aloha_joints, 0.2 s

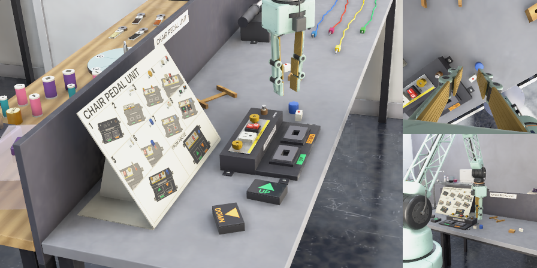R joints -2 33 118 1 28 -138, 689 24 99, 1 1 -100, -66 -75 -1, 41. Torso joints 97. Camera 274 1689 864, 33 -82 -47, -94 -35 -6
[-0.032, 0.573, 2.065, 0.022, 0.496, -2.408, 0.23, 0.097]

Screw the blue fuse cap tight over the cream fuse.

[-0.001, 0.597, 2.095, -0.009, 0.450, -2.577, 0.23, 0.097]
